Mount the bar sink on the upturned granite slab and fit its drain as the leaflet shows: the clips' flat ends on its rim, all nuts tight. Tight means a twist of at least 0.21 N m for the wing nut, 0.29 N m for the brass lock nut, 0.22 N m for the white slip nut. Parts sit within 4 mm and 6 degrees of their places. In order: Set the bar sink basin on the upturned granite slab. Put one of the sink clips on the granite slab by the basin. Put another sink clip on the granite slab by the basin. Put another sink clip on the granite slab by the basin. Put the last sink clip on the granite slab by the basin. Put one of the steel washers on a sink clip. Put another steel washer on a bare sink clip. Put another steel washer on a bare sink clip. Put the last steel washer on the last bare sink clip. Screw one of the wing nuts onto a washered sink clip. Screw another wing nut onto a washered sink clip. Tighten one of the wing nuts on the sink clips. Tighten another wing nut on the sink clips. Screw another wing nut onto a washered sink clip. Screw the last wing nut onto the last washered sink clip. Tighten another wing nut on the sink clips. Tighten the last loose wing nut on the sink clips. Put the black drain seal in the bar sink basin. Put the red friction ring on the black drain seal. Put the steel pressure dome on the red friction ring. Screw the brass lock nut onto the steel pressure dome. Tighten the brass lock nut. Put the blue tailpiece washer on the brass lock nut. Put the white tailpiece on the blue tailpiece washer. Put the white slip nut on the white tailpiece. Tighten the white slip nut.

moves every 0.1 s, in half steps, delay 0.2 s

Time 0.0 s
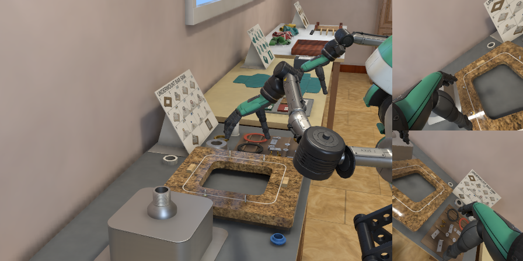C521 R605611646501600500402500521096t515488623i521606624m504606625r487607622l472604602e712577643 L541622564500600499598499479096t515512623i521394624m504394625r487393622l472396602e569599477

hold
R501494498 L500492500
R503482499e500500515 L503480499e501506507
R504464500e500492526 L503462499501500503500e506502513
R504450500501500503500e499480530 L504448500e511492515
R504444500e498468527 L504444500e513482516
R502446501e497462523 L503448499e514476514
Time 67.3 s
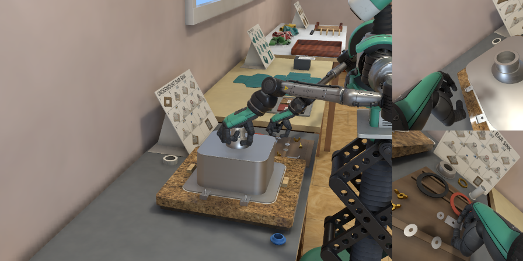C521 R590680697500600499406500535005t517533607i518562608m506544574r490540566l478539560e674603743 L531629556500600500597500477013t517473606i517433607m507457574r491460566l479461560e623575499

R501524498
R500518500
R500510500
hold
hold
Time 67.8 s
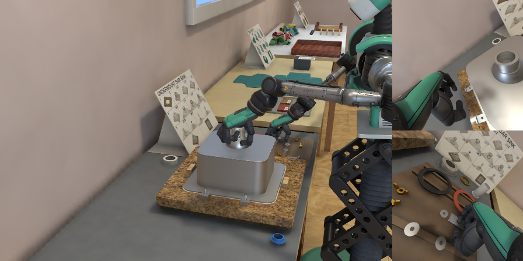C521 R590684697500600500406499535005t517533607i518561607m506543574r490540566l478539560e673606742 L531629556500600500597500477013t517473606i517433607m507457574r491460566l479461560e623575499

hold
R504502500i499501502
R507502499
R512502496
R514502497
R514502497
R514504497
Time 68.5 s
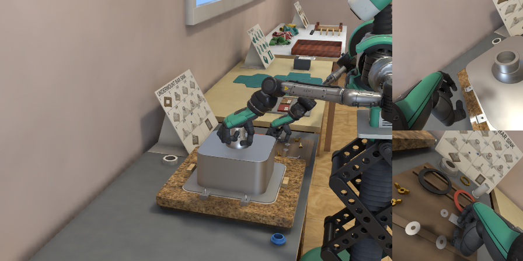C521 R591684697499600500406499535005t517532607i518562608m506543574r490540566l478539560e674605742 L531629556500600500597500477013t517473606i517433607m507457574r491460566l479461560e623575499

R514504497i500500501
hold
hold
R504500500
R502496501t500496500i499503500
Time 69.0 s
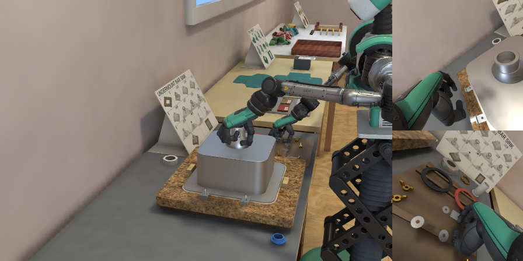C521 R593684696499600500406499535005t517533607i518562608m506543574r490540566l478539560e675605742 L531629556500600500597500477013t517473606i517433607m507457574r491460566l479461560e623575499

R499488504t500493501i499507500
R492478510
R489472517t500497500i500503500
R485472520
R490474515t500500499i500499499
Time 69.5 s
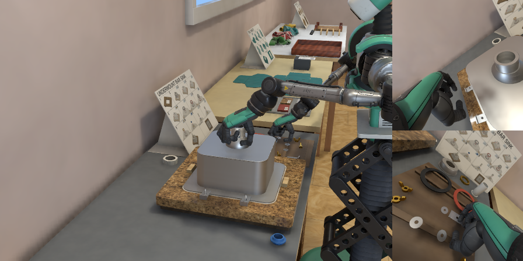C521 R593681697500600500406500535015t517526608i517568608m506543574r490540566l478539560e676603743 L531629556500600500597500477013t517473606i517433607m507457574r491460566l479461560e623575499

R495478507
hold
R500494500
hold
hold
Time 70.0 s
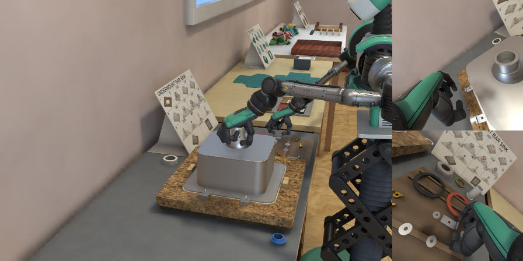C521 R591677700500600500406500535015t517526606i517568607m506543574r490540566l478539560e676600744 L531629556500600500597500477013t517473606i517433607m507457574r491460566l479461560e623575499

hold
R491510516t500499500i500501500
R484520528498502499500
R486526524
R494526510
R501524503
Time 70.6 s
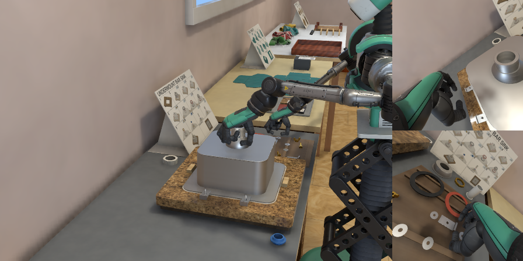C521 R589679703500600500406500535016t517525606i517568607m506543574r490540566l478539560e676601744 L531629556500600500597500477013t517473606i517433607m507457574r491460566l479461560e623575499

R502518501
R501510498
R501506498
hold
hold
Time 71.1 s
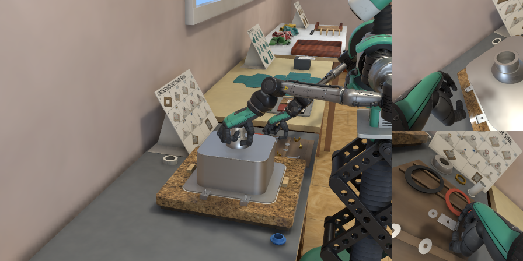C521 R589683704500600499407500535016t517525606i517569608m506543574r490540566l478539560e675603743 L531629556500600500597500477013t517473606i517433607m507457574r491460566l479461560e623575499

hold
Rt500505500i500495500
hold
hold
Rt500498500i500499500
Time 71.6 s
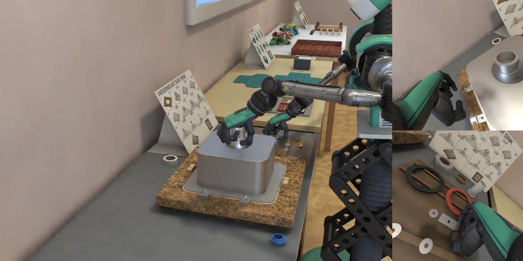C521 R589684704500600499407500535012t517528607i517566608m506543574r490540566l478539560e675603743 L531629556500600500597500477013t517473606i517433607m507457574r491460566l479461560e623575499

Rt500500499i501497499m500500499r500500498l501500499
Rt500502498i501496498m500500497r500500497l501500497
Rt500504498
R503500499t500504499i500496499m500500497r500500497l501500497
R508500497m500500497r500500497
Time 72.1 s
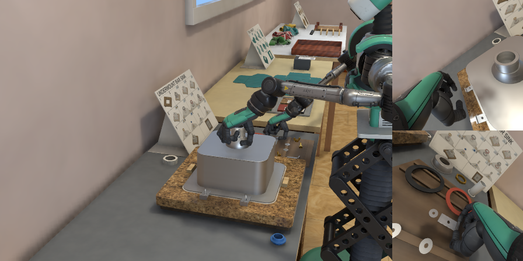C521 R589684704500600499407500536010t517529606i518564607m506543572r490540564l479539557e675603743 L531629556500600500597500477013t517473606i517433607m507457574r491460566l479461560e623575499

R512500496m500500497r500500497l500500498
R513500494m500500497r500500497l500500498
R514500493
R516500493m500500497r500501498l501501498
R516500493
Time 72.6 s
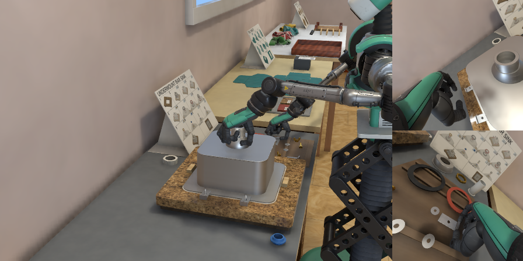C521 R591684703500600499407500535010t517529606i518564608m506543567r490540560l479539554e677602744 L531629556500600500597500477013t517473606i517433607m507457574r491460566l479461560e623575499

R512500496t500501499i500498499m500500499l500500499
Rt500499500i500499500m500500502r500499501l500499501
Ri500501500
Rt500498500i500502500
Rt500498500i500502500
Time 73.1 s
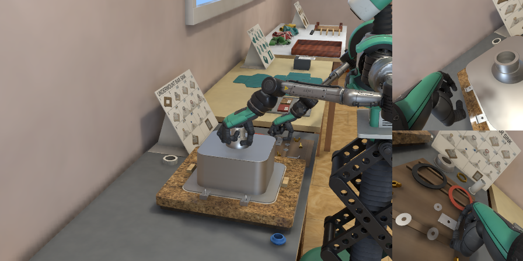C521 R594684702500600499407500535011t517528606i517565608m506543567r490539560l479539554e678602744 L531629556500600500597500477013t517473606i517433607m507457574r491460566l479461560e623575499

Rt500497500i500503500
Rm500500501r500500501l500500501
Rm500500504r500501503l500500502
R500498500m500500505r500501504l501499502
R500494500m500500505l501499503
R500486500r500500502l500500502
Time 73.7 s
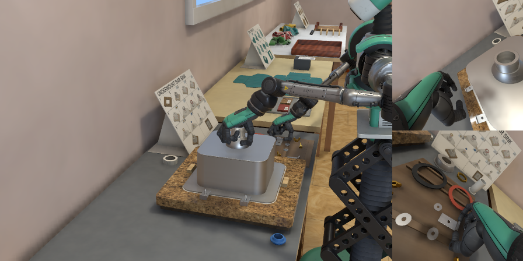C521 R594684702500600499407500536016t517525606i517568608m506543570r490540562l478539555e678602744 L531629556500600500597500477013t517473606i517433607m507457574r491460566l479461560e623575499

R500478500r500500502l500500502
R499478497500508500500
R494484493500522500500l500500502e484510498
R491488490500534500500
R489490489500540500500
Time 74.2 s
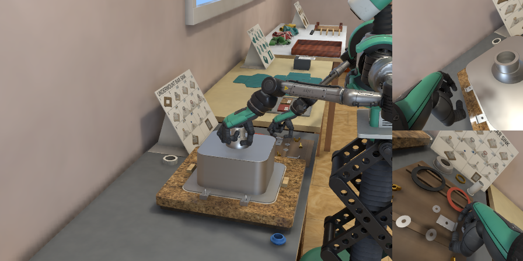C521 R593680701500600499408500539016t517525606i517569608m506543574r490540565l479538559e677601744 L531629556500600500597500477013t517473606i517433607m507457574r491460566l479461560e623575499

R492492488500540500500
R492492488500538500500m500500501
R493490491503530499500
R495490496
R498492499500506500500
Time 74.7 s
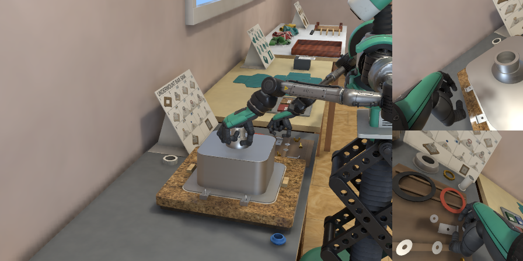C521 R591678699499600499425500567016t517525606i517569608m506543574r490540566l478539560e670610740 L531629556500600500597500477013t517473606i517433607m507457574r491460566l479461560e623575499

hold
R500498500500500500500
hold
hold
R503500499500484500500t500501500i500499500
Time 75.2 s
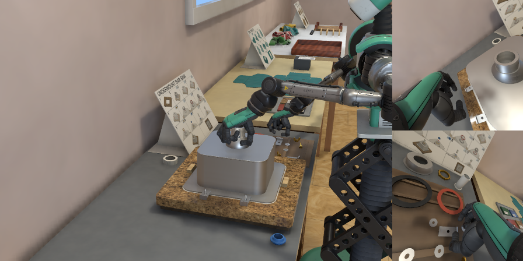C521 R591676699500600500428500570016t517525606i517569608m506543575r490540566l478539560e670610740 L531629556500600500597500477013t517473606i517433607m507457574r491460566l479461560e623575499

R506498500500468500500
R509498504500458500500
R510498502500454500500
R508498501500460500500
R506498502500468500500
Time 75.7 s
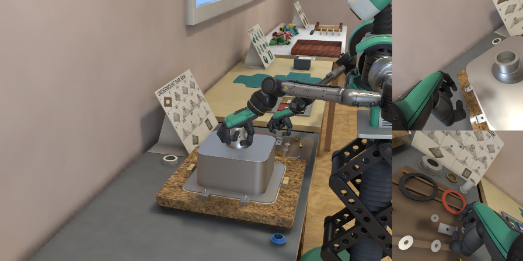C521 R592676699500600500413500549015t518526606i517568608m506543575r490540566l478539560e674604743 L531629556500600500597500477013t517473606i517433607m507457574r491460566l479461560e623575499

R504498501500482500500
R502498501
hold
hold
R496514494497500501500
R494528489
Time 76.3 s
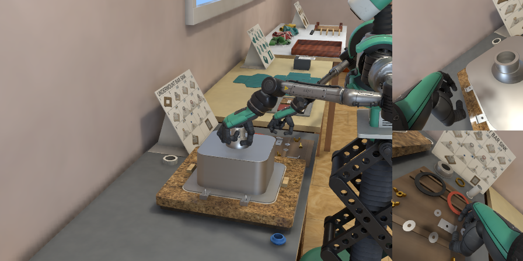C521 R593676699500600500407500536015t518526606i517568608m506543575r490540566l478539560e677600744 L531629556500600500597500477013t517473606i517433607m507457574r491460566l479461560e623575499

R496540490
R499542497
R500534500
R500522500
R500512500
